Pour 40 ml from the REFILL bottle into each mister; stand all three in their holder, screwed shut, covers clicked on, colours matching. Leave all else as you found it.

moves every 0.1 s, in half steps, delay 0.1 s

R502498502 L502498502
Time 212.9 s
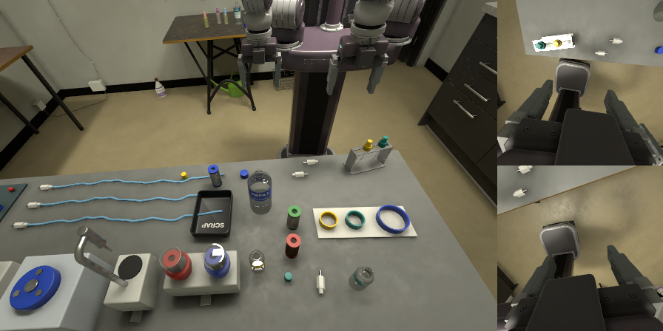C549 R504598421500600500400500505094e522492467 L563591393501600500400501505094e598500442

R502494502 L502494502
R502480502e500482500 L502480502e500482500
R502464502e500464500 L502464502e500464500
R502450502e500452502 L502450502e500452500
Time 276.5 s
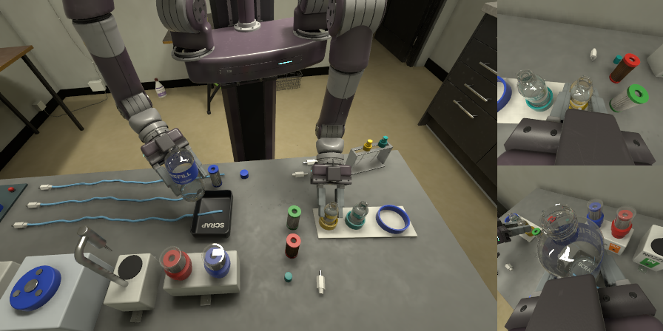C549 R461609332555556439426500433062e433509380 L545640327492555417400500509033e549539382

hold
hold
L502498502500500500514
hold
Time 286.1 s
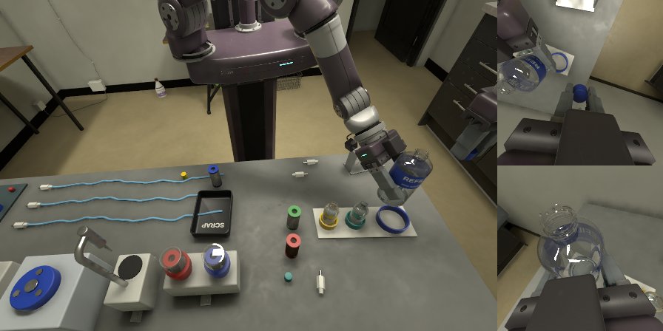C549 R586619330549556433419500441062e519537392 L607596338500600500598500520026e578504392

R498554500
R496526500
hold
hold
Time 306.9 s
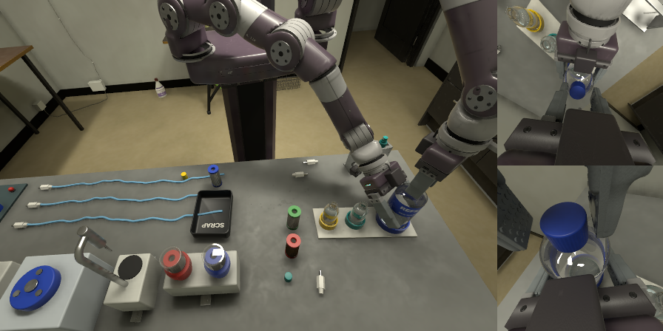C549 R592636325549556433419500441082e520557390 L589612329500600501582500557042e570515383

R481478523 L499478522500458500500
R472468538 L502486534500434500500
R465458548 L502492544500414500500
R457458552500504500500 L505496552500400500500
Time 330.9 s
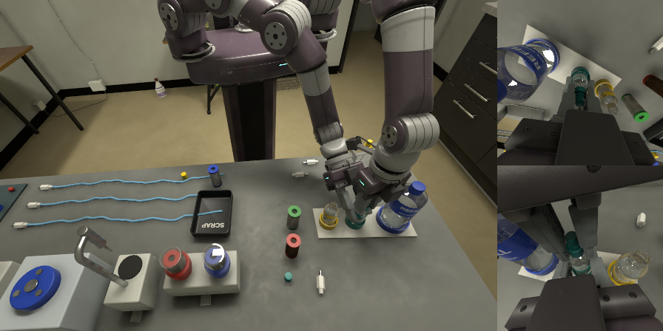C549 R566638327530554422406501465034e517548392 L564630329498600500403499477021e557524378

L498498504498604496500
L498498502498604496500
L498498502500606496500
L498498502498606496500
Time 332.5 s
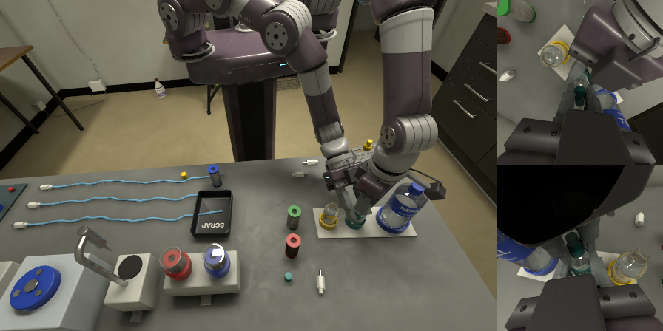C549 R566638327529554421406500466034e518548392 L564631328499600500581501558022e557524378

hold
L498498502
L498498502500502498500
hold
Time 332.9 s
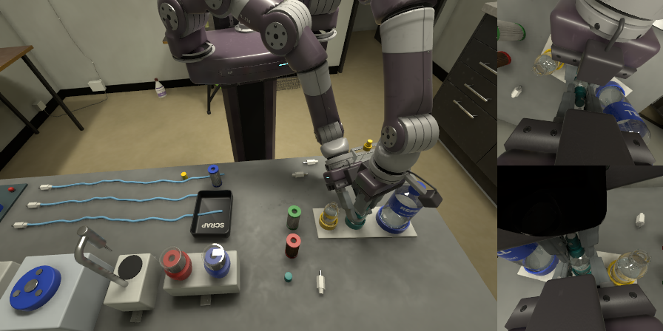C549 R566638327529554421406500465034e518548392 L564631329499600500591501541021e557524378

hold
R498498500500498500513 L498498502500500500513
hold
hold
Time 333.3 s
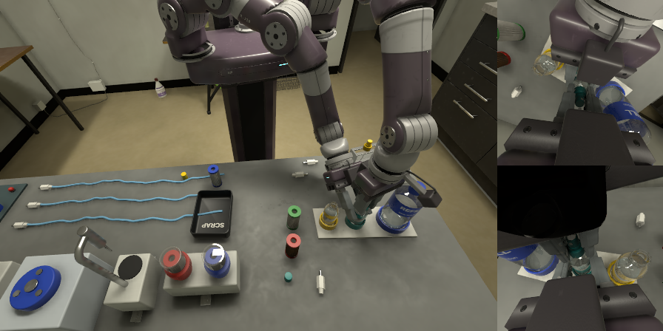C549 R566638327529554421406500465038e518548392 L564631329499600500591501541021e557524378

hold
L498496502
L498494502
L498490502
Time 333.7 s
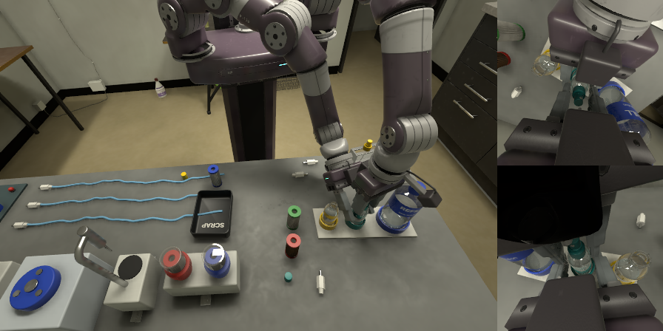C549 R566638326530554422407500465047e517548391 L564631329499600500591501541034e557524378

R498496504 L498474502
R496494508 L498460502
R489484521 L498452506500488500500
R484474535 L501450510500472500508
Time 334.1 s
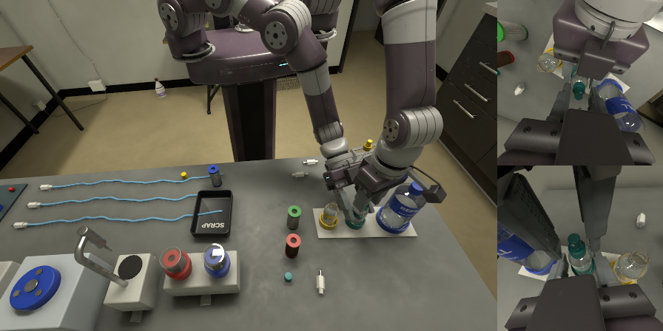C549 R566638327530555422407500464047e518548392 L564626329499600500591501541034e557520379

R480466545 L503450516500446500500
R471468554500502500509 L505454522502422500500
R455476557 L507454528502408500500
R437484555498504500500 L508454530502402500500
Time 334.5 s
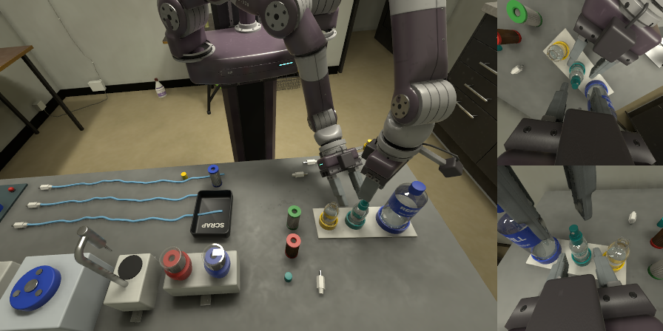C549 R562632336530555422407500464056e518539396 L565616332499600500571501571042e557512383

R422490538498506500500 L510460536502400500500
R419494514500506500500 L512472541502400500500
R435496491500504500500 L514486545502398500500
R459498482500504500500 L515494549500398500500
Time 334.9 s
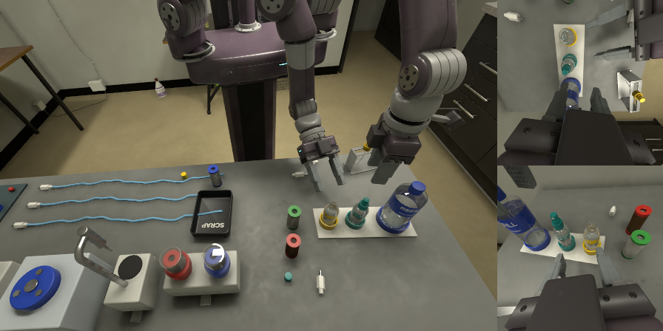C549 R546630343527555421405500467056e513533398 L568608340500600500499500600042e558502390

R481498485 L517498555500398500500
L517496555502400502500
R496498502 L517498555502400502500
L517498555502398500500
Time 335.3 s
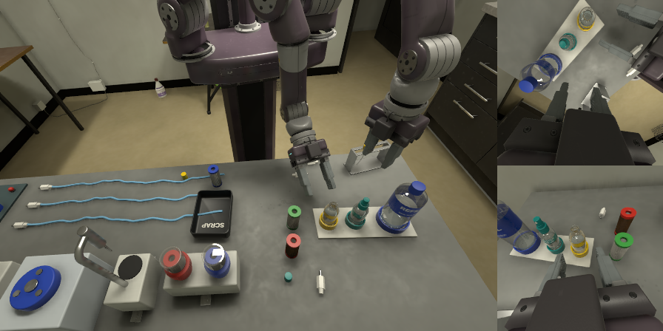C549 R543630341526555420405500469056e512533396 L572608350500600500432500573042e561497396

L517498555502398500500
L517498555500400500500
L517498555500400500500
L517500553502400500500
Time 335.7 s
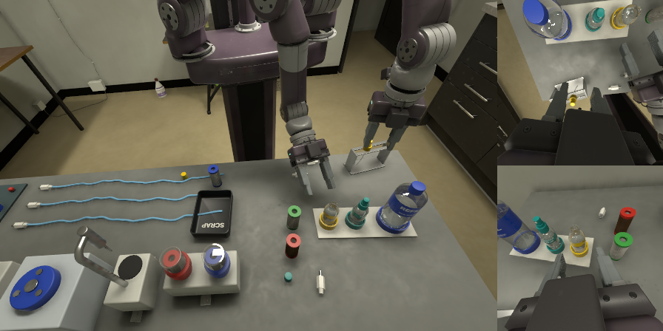C549 R542630341526555420405500469056e512533396 L576608362500600499400500509042e563493402

L515506549502400502500
L512514545500398500500
L512526539500398500500
L510536536500400500500
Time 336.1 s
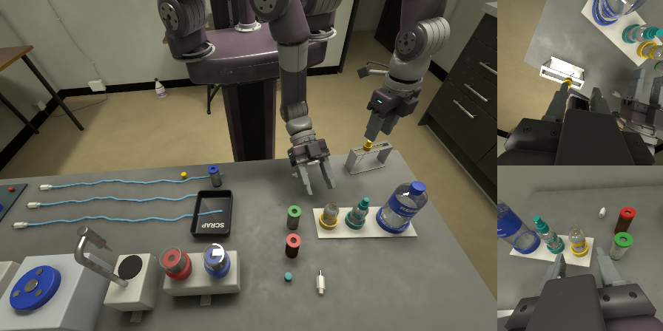C549 R542630341526555420405500469056e512533396 L579610370500600500415500448042e565493405

L508540532502406500500
L507538528500412500500
L505528520500432500500
L503518514500456500500
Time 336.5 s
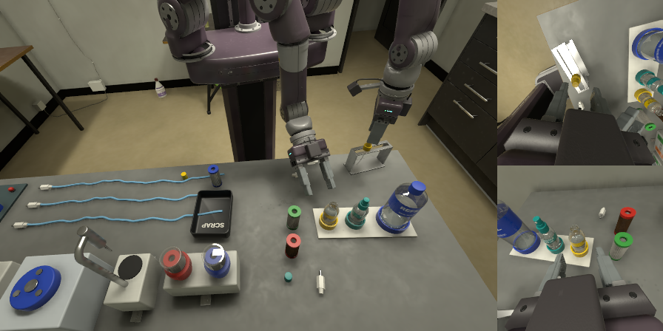C549 R542630341526555420405500469056e512533396 L581618377500600500467500406042e569497403

L500508508500478500500
hold
hold
hold
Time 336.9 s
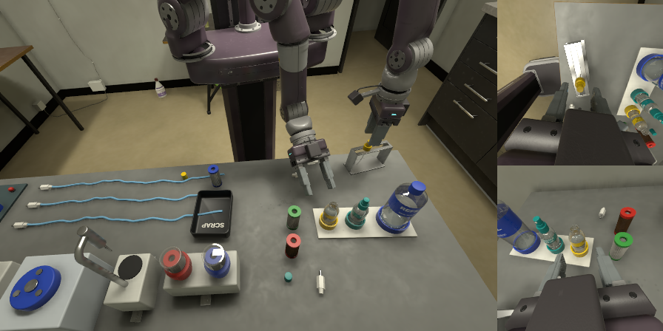C549 R542630341526555420405500469056e512533396 L582621379499600500488500401042e570499403

R504502492 L496508500500500498494
R509506479500500500494 L496522500498500498490
R516516463 L498536500
R519522453 L500542500
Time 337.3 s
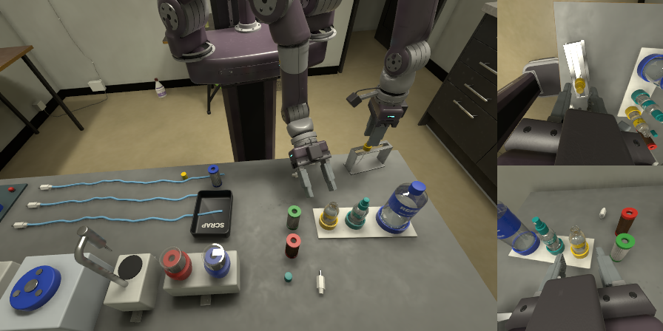C549 R543631339526555420405500469056e512534395 L582623379500600500488500401032e570500401

R517528451 L498536500
R514526457 L498522502
R508518472
R505508484 L496500502
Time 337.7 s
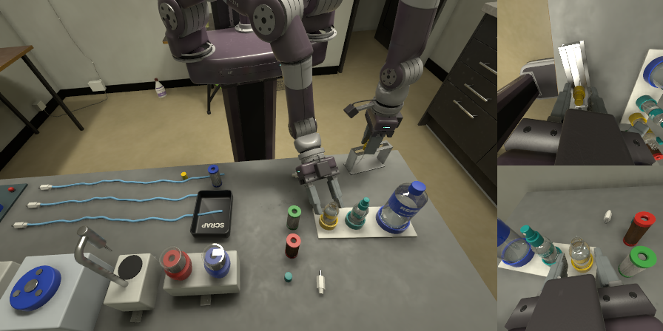C549 R547637329526555420405500469050e512541390 L582630378500600500488500401032e572506398

hold
hold
hold
R498498500498500500460 L498498502500500500468
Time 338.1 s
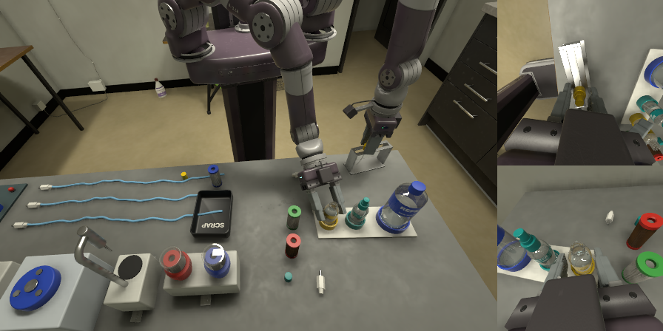C549 R548638326526555420405500469050e512543388 L582631378500600499488499401032e572506398

R498498500498500500460
R498498502500500500460
R498498502500500498490
R498498502500500498490
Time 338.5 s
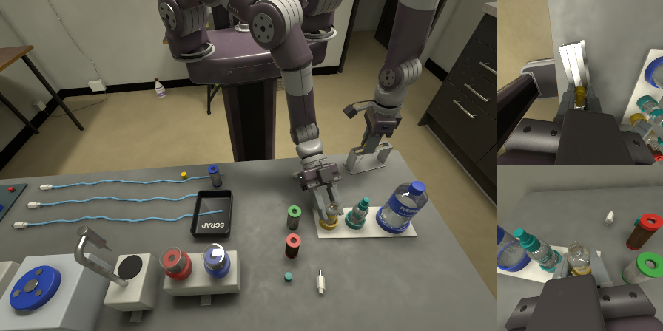C549 R548638326526554420405500469034e512543388 L582631378500600500488500401021e572506398

R498498502500500500490
hold
hold
hold
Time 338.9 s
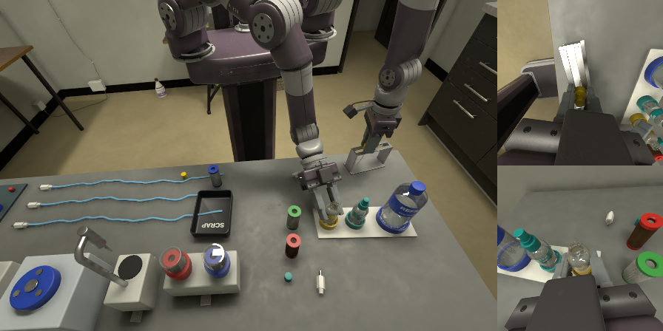C549 R548638326526554420405500469034e512543388 L582631378500600500488500401021e572506398

hold
hold
hold
hold
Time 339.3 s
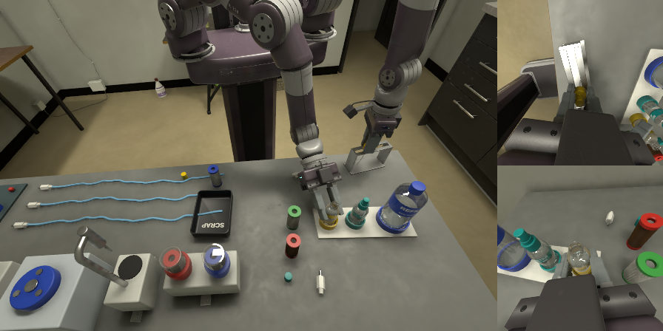C549 R548638326526554420405500469034e512543388 L582631378500600500488500401021e572506398

hold
L498490502
L498480502
L498460500
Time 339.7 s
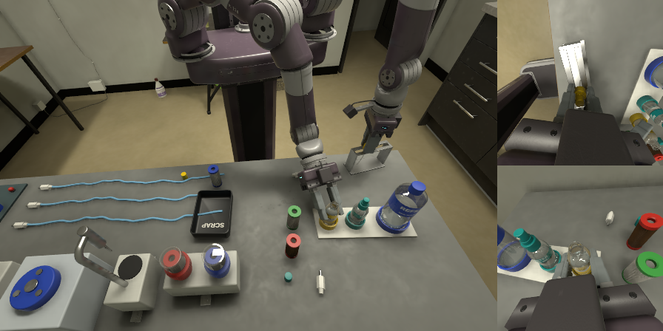C549 R548638326526554420405500469034e512543388 L582630378500600500488500401021e572506398

L498440498
L494422496502496500500
L487410491502488500500
L475410473500470500500
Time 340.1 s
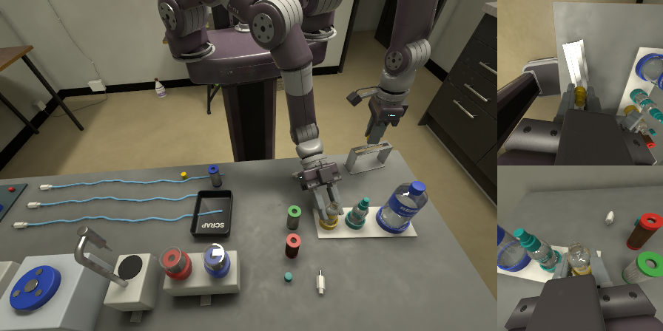C549 R548638326526554420405500469034e512544388 L581619378500600499489499401021e569497403

L459418454500454502500
L446440433502440502500
L435460417500430502500
R498498502 L427478408500424502500
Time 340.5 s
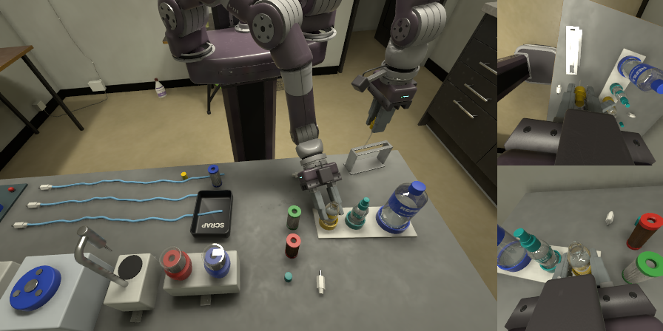C549 R548638326526554420405500469034e512544388 L575603369501600500518500402021e561488407

L423492406498422502500
L423502406498422502500
L425508406498424502500
L429518414498428502500
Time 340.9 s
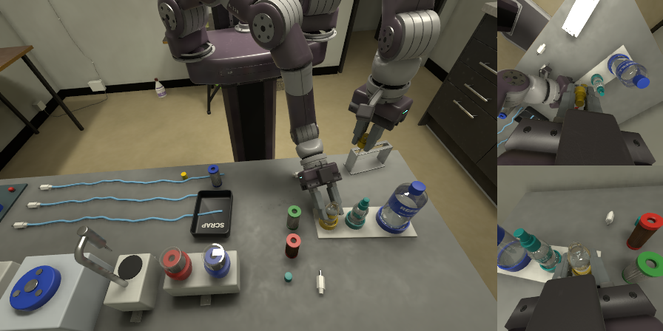C549 R548638326526554420405500469034e512543389 L560601349501600501568500426021e553493398

L436526423498434502500
L453526442498450500500
L468520464498466500500
L483510485498482500500
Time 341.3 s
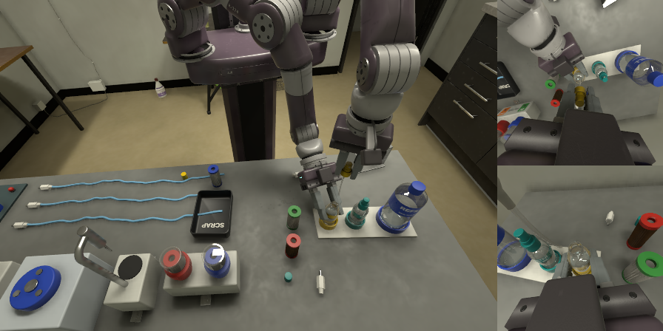C549 R548638326526554420405500469034e512543389 L547606333501600501594500465021e546505386

hold
L498500500
hold
hold
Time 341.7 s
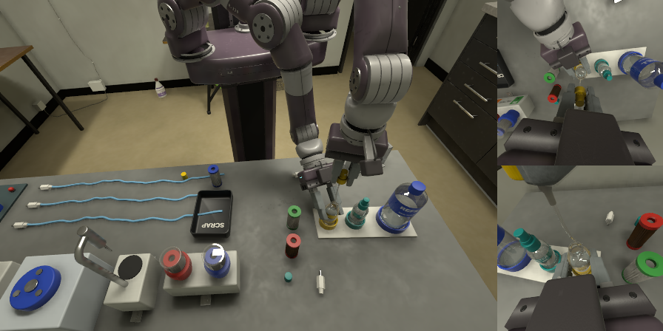C549 R548638326526554420405500469034e512544389 L546607331501600500596500470021e546505386

L498500502
L500504504498500500500
L500512504
L500520500
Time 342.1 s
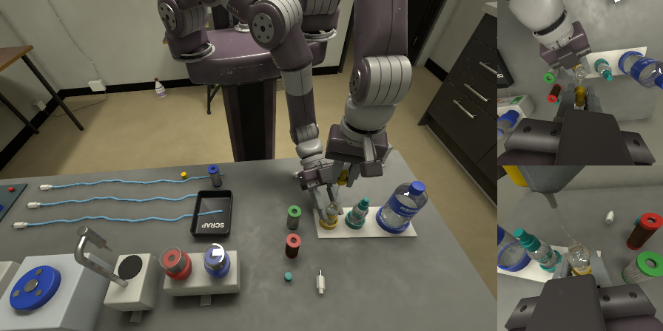C549 R548638326526554420405500469034e512543389 L546608331500600500596500470021e546506385

L500532496
L500540492
L500542492
L500542492
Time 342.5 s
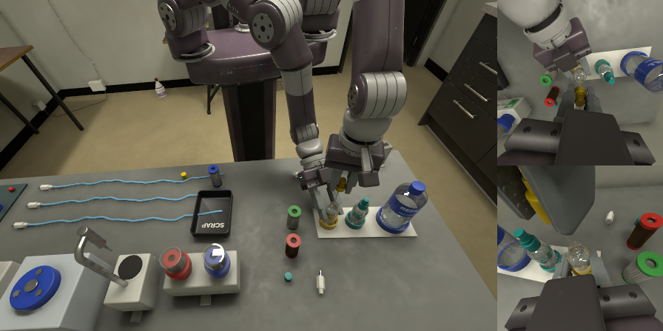C549 R548638326526554420405500469034e512543389 L547614330500600500596500470021e546510383

L498542496
L498540498
L498534500
L498522502
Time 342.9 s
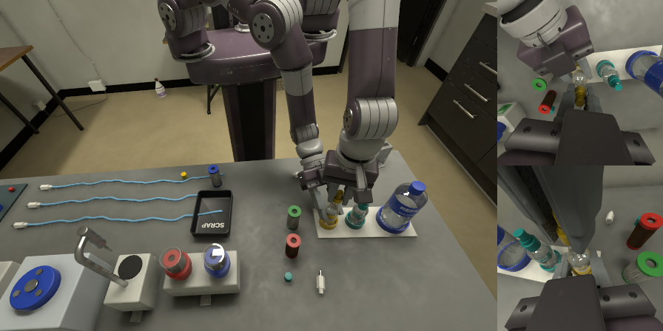C549 R548638326526554420405500469034e512543389 L547623329500600500595500470021e546517380

L498510502
hold
hold
L500498502
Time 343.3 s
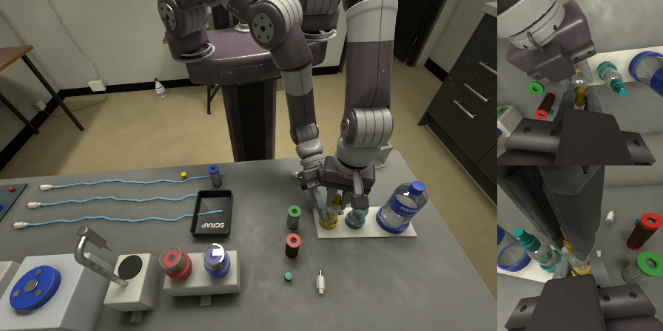C549 R548638326526554420405500469034e512543389 L547626329500600500595500470021e546520379

L500502502500500502500
L500504502
L500504502
L500504502
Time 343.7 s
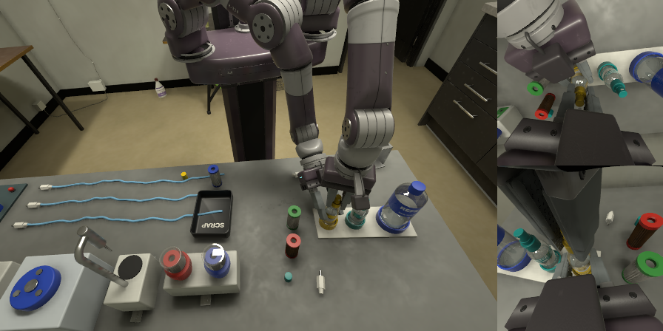C549 R548638326526554420405500469034e512543389 L547627329499600500595501470021e547520379

L500506502
hold
hold
hold
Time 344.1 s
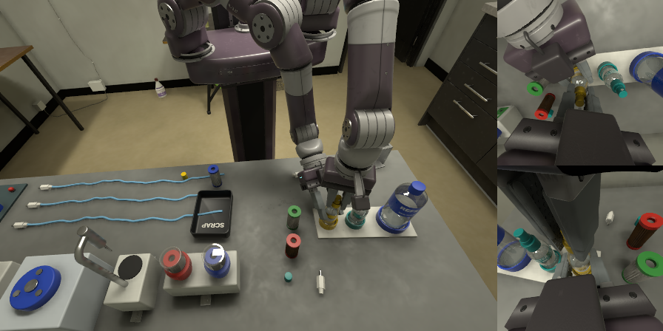C549 R548638326526554420405500469034e512544388 L547627329499600500596501470021e547520378

hold
hold
L500504502
hold
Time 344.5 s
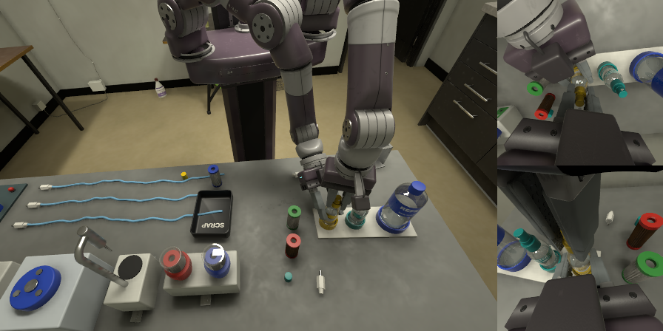C549 R548638326526554420405500469034e512544388 L547627329499600500596501470021e547520378

hold
L500506502
hold
hold
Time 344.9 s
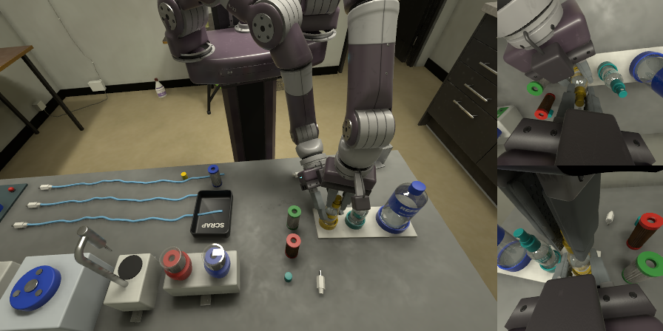C549 R548638326526554420405500469034e512544388 L547627329499600500596501470021e547520378

hold
L498504500
L498504502
L500506504
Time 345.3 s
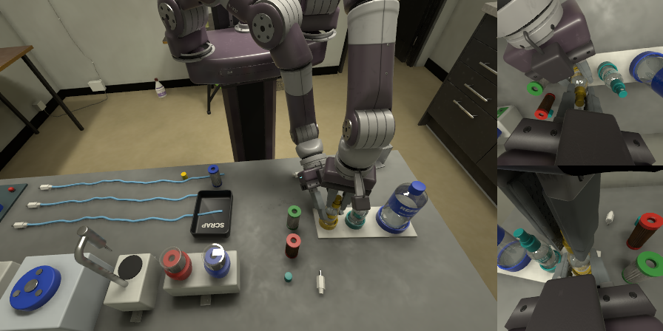C549 R548638326526554420405500469034e512543388 L547627329499600500596501470021e547520378

L500504506
hold
L502506504
L502506502
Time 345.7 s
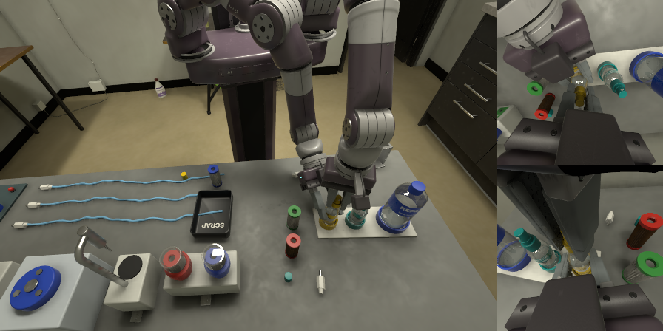C549 R548638326526554420405500469034e512544389 L547627329499600500595501470021e547520379

hold
L502504502
L502504500
L500506498
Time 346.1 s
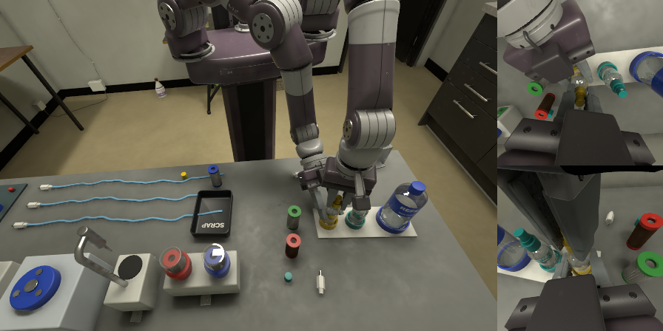C549 R548638326526554420405500469034e512544389 L547627329499600500595501470021e547520378

L498506500
L498504500
L496504500
hold
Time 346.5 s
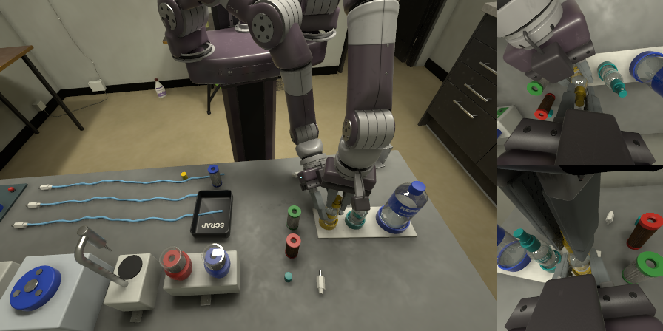C549 R548638326526554420405500469034e512544388 L547627329499600500595501470021e547521378

L496504502
L496504504
L496504506
hold
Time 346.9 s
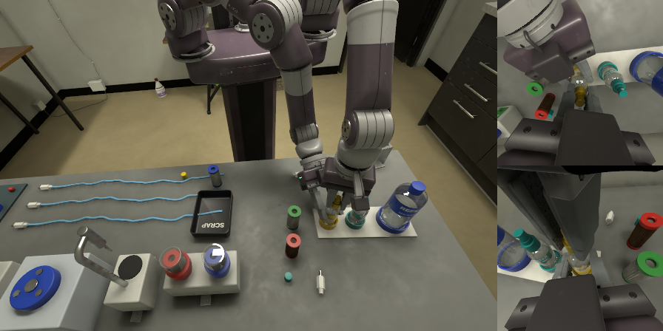C549 R548638326526554420405500469034e512544389 L547627329500600500596500470021e546520379

L498506508
hold
L501506510
L503506510
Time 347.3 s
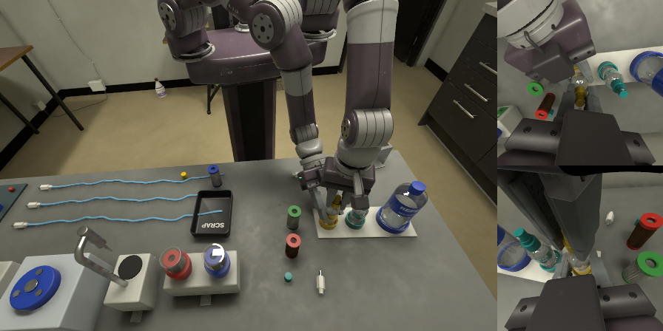C549 R548638326526554420405500469034e512544389 L547627329499600499595500470021e547520379

L504506508
L504506504
L504504502
L504504500
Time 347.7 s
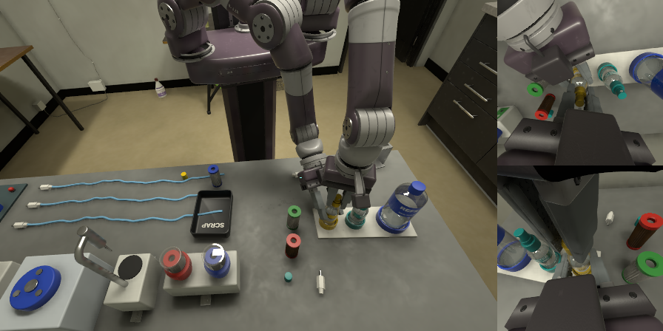C549 R548638326526554420405500469034e512544389 L547627329499600500595501470021e547520379

L504506498
L504504496
L504504496
L504504494
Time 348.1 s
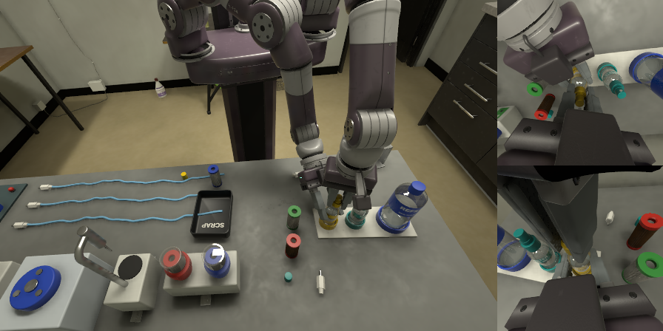C549 R548638326526555420405500469034e512543388 L547627329499600501595502470021e547521378

L502504492
L502504492
L500504492
L498504492
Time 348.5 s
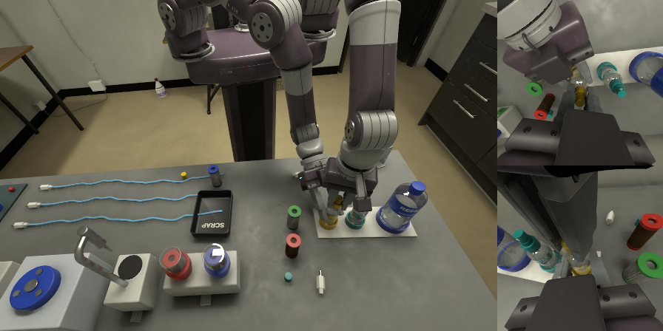C549 R548638326526555421405500469034e512543388 L547627329499600501595502470021e547521378

L498504492
L496502492
L496502496
L496502500496502500500
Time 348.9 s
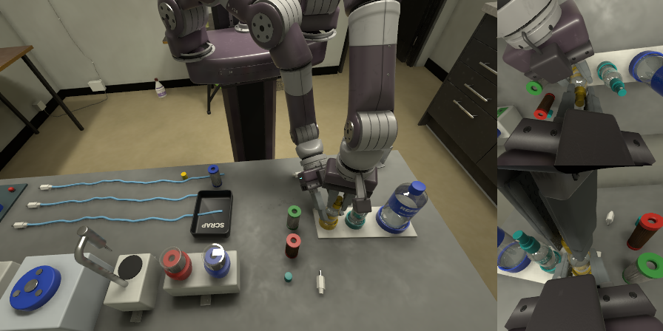C549 R548638326526555420405501469033e512543388 L547627328499600501595501470021e547521378

L498502502
L498502504498502500500
L498504506
L498504506
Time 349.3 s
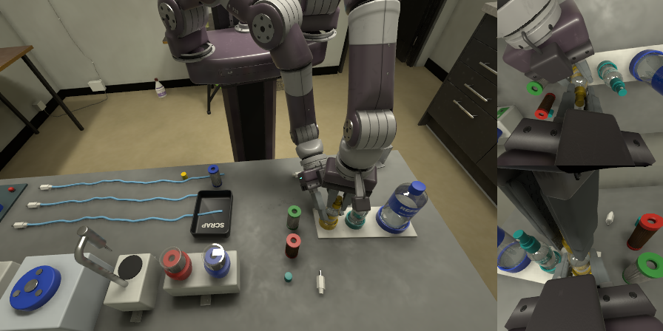C549 R548638326526554420405500469033e512544388 L547627328499600500595501469021e547520378

L500504506
L498504506
L496504504
L494506504502502498500
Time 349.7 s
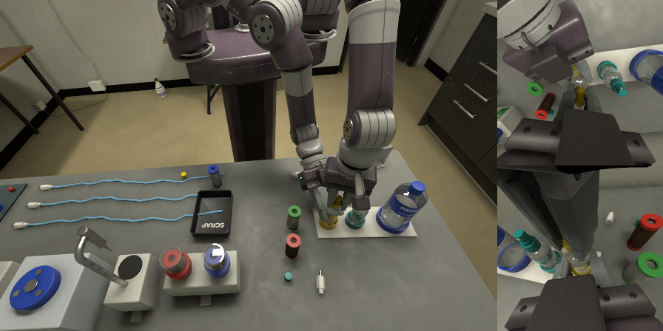C549 R548638326526553420405500469033e512544389 L547627329499600499595501469021e547520379

L494506506
L496506508500500500500
L494504508
L496504506
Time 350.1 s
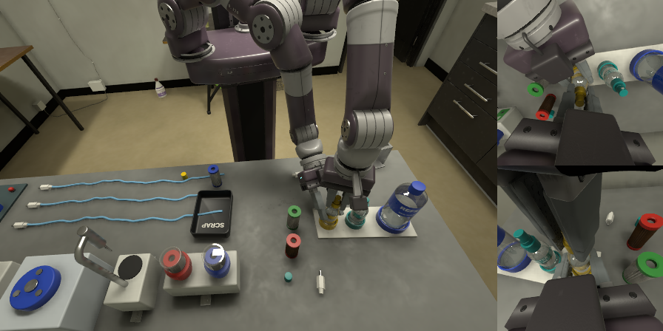C549 R548638326526553420405500469033e512544389 L547627329500600499595500468021e546520379

L498504504
L500506504
hold
L498506504
